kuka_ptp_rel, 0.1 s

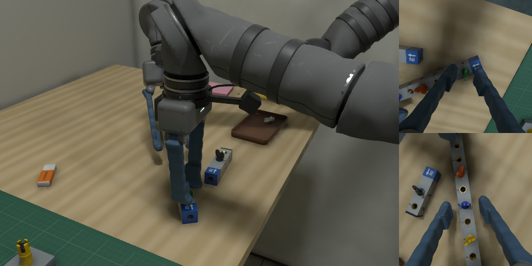R joints 44 0 7 67 149 147 34, 630 -157 845, -2 51 -86, 100 3 0, 46. L joints 62 0 -54 58 91 -126 -122, 624 4 850, 0 0 -100, 50 87 0, 29. Camera 686 507 1207, -14 -88 -46, -99 15 1

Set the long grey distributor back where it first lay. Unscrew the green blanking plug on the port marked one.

R: PTP_REL {A1 -0.23, A2 -0.64, A3 1.07, A4 -0.31, A5 -0.86, A6 -0.61, A7 -0.52}
